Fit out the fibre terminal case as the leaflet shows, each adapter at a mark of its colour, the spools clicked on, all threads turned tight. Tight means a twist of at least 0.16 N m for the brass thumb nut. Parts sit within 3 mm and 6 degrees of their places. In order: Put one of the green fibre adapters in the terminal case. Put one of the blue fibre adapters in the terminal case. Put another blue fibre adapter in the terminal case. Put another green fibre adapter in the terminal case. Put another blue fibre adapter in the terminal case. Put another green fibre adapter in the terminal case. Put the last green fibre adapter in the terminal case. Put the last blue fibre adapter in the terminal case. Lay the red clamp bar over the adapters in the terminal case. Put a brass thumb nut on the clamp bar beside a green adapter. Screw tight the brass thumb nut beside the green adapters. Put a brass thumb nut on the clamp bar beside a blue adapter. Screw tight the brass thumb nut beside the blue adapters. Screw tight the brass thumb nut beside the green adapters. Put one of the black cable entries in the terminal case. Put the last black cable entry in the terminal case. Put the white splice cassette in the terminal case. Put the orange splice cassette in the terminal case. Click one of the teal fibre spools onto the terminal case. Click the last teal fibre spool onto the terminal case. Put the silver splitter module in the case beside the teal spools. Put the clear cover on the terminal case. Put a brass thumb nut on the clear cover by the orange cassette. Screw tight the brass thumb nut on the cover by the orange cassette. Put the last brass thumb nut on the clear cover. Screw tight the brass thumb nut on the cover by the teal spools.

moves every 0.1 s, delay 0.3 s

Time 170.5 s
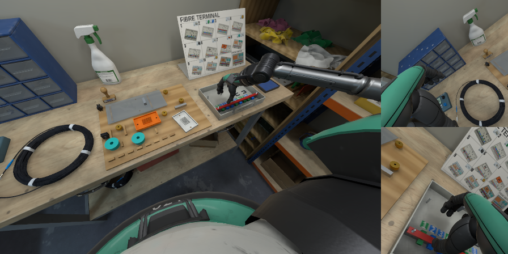C555 R536597362499600504459496591050t515516625i524580626m506581625r490540566l479539560e614537286 L382515278500600500548500412096t515512623i521394624m504394625r487393622l472396602e375524198 E482552

R455502490499502500500t500504499i500495499m500496499r499500500l501500500
R456502490499502500500t500509498i500493499m500493498r500500498l500500498
R456502489t500499500i500499500m500499500r500500501l500500501
R456502489500502500500i500502501r500500501l500500501
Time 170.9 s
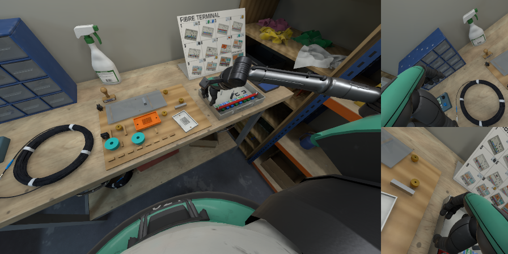C555 R517598357499600503462497592037t516523624i523574625m506575625r490540565l479539559e605543296 L382515278500600500548500412096t515512623i521394624m504394625r487393622l472396602e375524198 E482552

R455502489500502500500i500503501e463511522
R455502489499502499500
R456502490499502499500
R458502491500502500500
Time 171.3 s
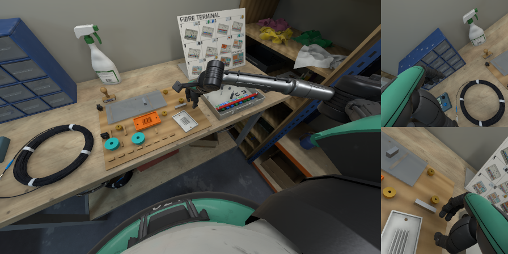C555 R499599352499600502465498594032t515524624i524571625m506571625r490540566l479539559e592549306 L382515278500600500548500412096t515512623i521394624m504394625r487393622l472396602e375524198 E482552

R461502491
R467502492500501500500
R474502493e474502506
R485502496500501500500
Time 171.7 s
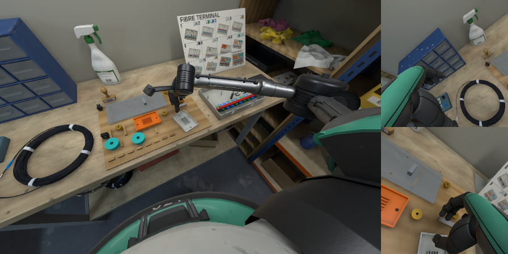C555 R481600348500600501468499595036t515521624i523572625m506572625r490540566l479539560e575554313 L382515278500600500548500412096t515512623i521394624m504394625r487393622l472396602e375524198 E482552

hold
hold
hold
hold
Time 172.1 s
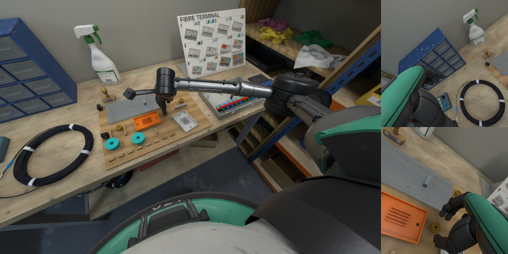C555 R470600345500600500469500595036t515521624i523572625m506572625r490540566l479539560e564555315 L382515278500600500548500412096t515512623i521394624m504394625r487393622l472396602e375524198 E482552

R500504499500494500500
R499508499500489500500
R500511500500491500500
R501511500500495500500
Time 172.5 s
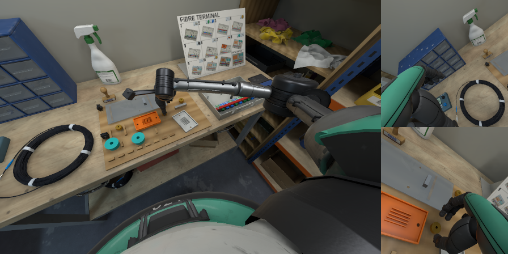C555 R470601345500600500469500595036t515521624i523572625m506572625r490540566l479539560e564555315 L382515278500600500548500412096t515512623i521394624m504394625r487393622l472396602e375524198 E482552

R500511500
R500509500
R499505500
R500502499
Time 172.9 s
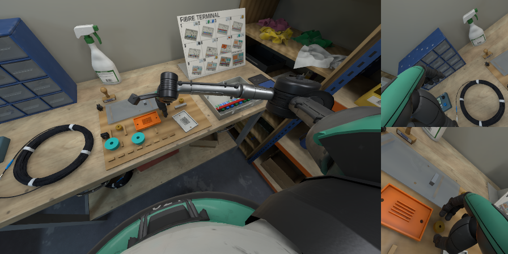C555 R470605344500600500458500591036t515521624i523572625m506572625r490540566l479539560e566556315 L382515278500600500548500412096t515512623i521394624m504394625r487393622l472396602e375524198 E482552

hold
Rt500503500i500497500m500498500
Rt500508500i500495500m500492500
Rt500510500i500495500m500490500
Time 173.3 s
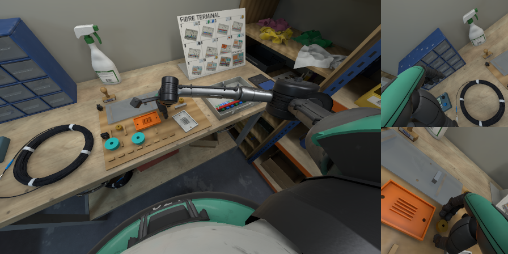C555 R469607345500600501458500591036t515521624i523572625m506572625r490540566l479539560e566557314 L382515278500600500548500412096t515512623i521394624m504394625r487393622l472396602e375524198 E482552

Rt500504500i500495500m500495500
Rt500503500i500495500m500496500
Rt500505499i500497499m500497499
Rt501518494i499492497m500491496r500500498l500500498
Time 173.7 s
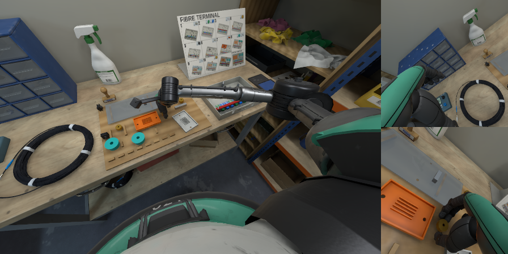C555 R469607344500600501458500591024t515528624i523568626m506566625r490540566l479539560e566558314 L382515278500600500548500412096t515512623i521394624m504394625r487393622l472396602e375524198 E482552

Rt502523492i499491497m499489495r500500497l501500497
R500499500t501519494i499493498m499490496
R500494500t501517495i499493498m499489496r500500497l501500497
R500489500t501515495r500500497
